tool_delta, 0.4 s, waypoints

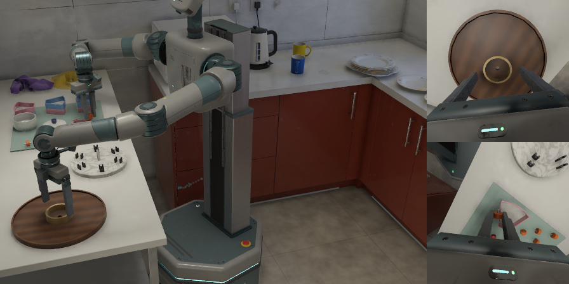R -553 1004 2102, 0 100 0, -73 0 -69, 25. L -537 1042 1468, 0 100 0, 79 0 -61, 120. Base. Camera 1104, 0 48 88, 100 0 0

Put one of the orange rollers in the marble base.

R643572514500500545490 L500500500 B500500500
